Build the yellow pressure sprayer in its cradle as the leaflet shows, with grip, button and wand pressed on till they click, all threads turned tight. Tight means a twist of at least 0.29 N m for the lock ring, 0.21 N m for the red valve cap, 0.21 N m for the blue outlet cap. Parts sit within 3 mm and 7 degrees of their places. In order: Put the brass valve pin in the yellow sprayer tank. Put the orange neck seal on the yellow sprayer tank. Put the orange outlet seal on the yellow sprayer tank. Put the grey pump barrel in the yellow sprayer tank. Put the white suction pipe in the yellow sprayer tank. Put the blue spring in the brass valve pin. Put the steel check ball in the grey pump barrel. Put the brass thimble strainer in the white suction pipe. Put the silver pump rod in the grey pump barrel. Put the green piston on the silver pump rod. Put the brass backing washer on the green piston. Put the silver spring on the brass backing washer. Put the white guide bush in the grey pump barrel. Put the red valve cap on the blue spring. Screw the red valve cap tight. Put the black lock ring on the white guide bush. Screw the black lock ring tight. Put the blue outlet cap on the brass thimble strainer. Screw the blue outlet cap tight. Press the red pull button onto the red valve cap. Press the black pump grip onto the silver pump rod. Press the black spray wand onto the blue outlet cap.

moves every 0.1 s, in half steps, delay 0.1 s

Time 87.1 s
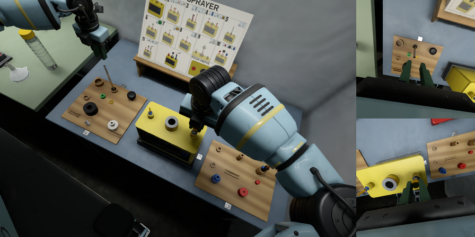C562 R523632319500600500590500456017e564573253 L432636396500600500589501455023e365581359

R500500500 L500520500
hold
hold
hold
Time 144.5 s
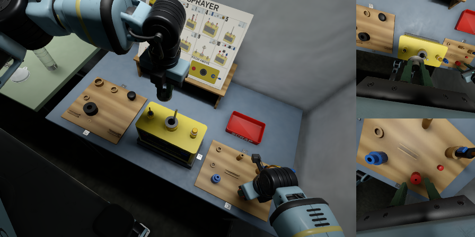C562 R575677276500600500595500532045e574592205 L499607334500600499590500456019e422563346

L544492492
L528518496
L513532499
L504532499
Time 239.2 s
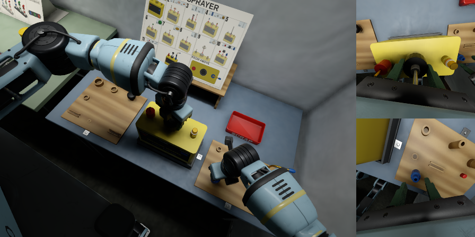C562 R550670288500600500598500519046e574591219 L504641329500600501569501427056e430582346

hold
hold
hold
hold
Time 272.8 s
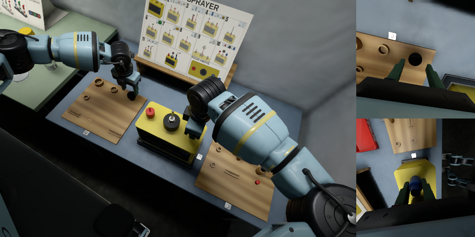C562 R523640318500600500460501408031e564577253 L456675384500600500590500456055e386600360

R501500501500514500500
R501500501500510500500
hold
hold
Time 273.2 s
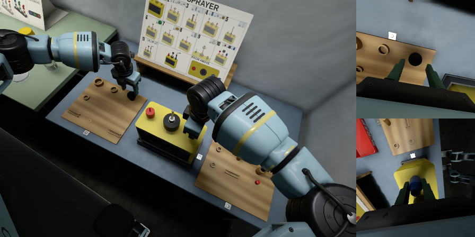C562 R523640318500600500454501411031e564577253 L456675384500600500590500456055e386600360

R500500500500504500513
hold
hold
R500500500500500500500
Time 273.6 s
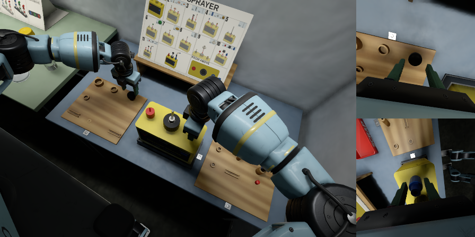C562 R523640318500600500452501413044e564577253 L456675384500600500590500456055e386600360

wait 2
R500484500
R500464500
R500442500
R504432499500498500486
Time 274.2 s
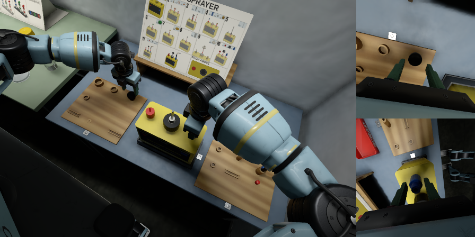C562 R523636318500600501452501413044e564575253 L456675384500600500590500456055e386600360

R516448494500494500500
R529476487499488499500
R548512478497474497500e515504469
R565536470499458496500e523514454
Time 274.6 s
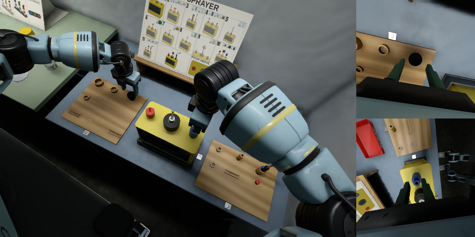C562 R526626317501600500456501410030e565571250 L456675384500600500590500456055e386600360

R577550462497448494500
R582556460499444493500
R584556461499442493500
R584558461499442493500
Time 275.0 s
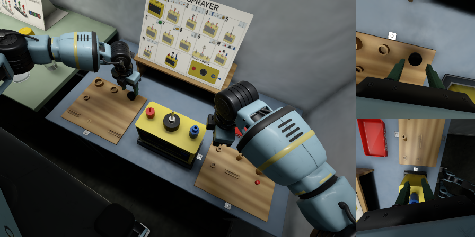C562 R542636309505600500490501400030e570576239 L456675384500600500590500456055e386600360

R584558461502442493500e517524433
R584558461503442492500e513518434
R582556462503442492500
R584556464503442494500
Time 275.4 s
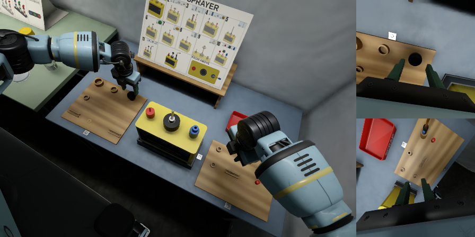C562 R560648300510599504533501406030e574582224 L456675384500600500590500456055e386600360

R582556462503442494500
R584558461505442493500
R582556462507442493500
R579556465507444496500
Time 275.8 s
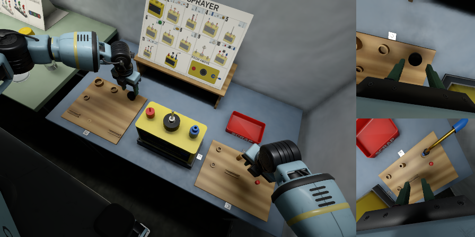C562 R578661292511599511569500428030e575588211 L456675384500600500590500456055e386600360

R562562473504456496500
R542564480503472497500e499512493
R519554491501486499500e500508506
R507540499
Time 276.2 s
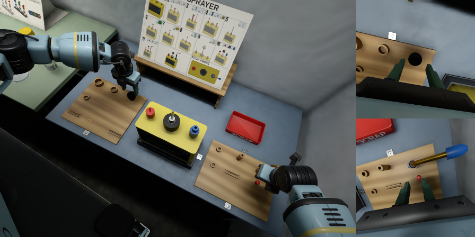C562 R592674285509598518589500454030e574592205 L456675384500600500590500456055e386600360

R500522500
hold
hold
hold
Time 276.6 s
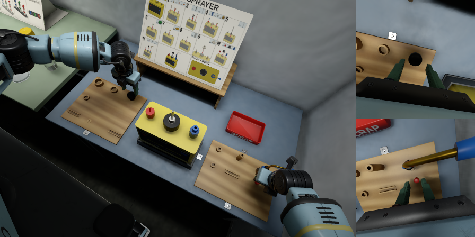C562 R593679285509598518590500456030e574593207 L456675384500600500590500456055e386599360

hold
R500516500
R501532499
R501538499
R503534500501500499500
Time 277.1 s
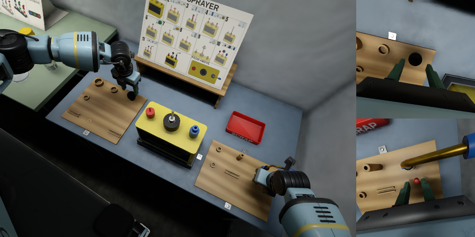C562 R593683285509598518590500456030e574594208 L456675384500600500590500456055e386599360

R500520500
hold
R500500500
hold
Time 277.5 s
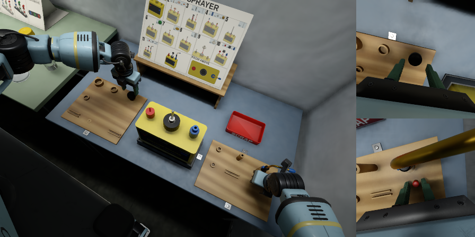C562 R593687285510598519590500456030e574596209 L456675384500600500590500456055e386599360

hold
R500500500500500500471
hold
hold
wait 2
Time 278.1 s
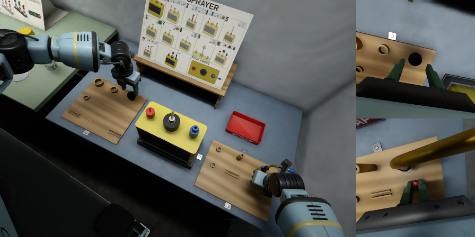C562 R593687285510598519590500456015e574596209 L456675384500600500590500456055e386599360

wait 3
R500484500
R497464500
R486440502
R470426506
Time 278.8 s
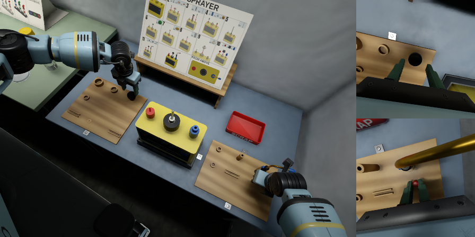C562 R593684285510598519590500456015e574595207 L456675384500600500590500456055e386599360

R446428509
R426436511e500476492
R415446513
R409450513
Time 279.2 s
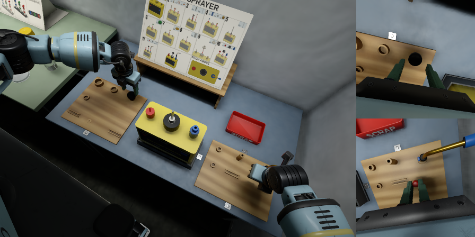C562 R582669287510598519590500456015e574590203 L456675384500600500590500456055e386600360

R407454515499498501500
R407452515
R409454516
R409452519e502476544
